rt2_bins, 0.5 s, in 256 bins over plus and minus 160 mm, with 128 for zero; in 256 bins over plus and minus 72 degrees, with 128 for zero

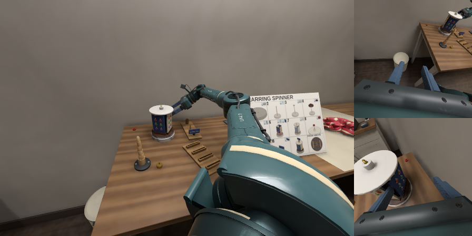R 498 -643 991, 69 43 -58, 53 -85 0, 104. L 468 144 1050, 40 -72 -56, -87 -49 1, 45. Base. Head -56 26. Camera 81 -76 1286, 50 -74 -45, -83 -56 0

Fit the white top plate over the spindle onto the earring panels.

0 128 122 128 128 128 128 13 128 128 128 128 128 128 151 128 128 128 128 128
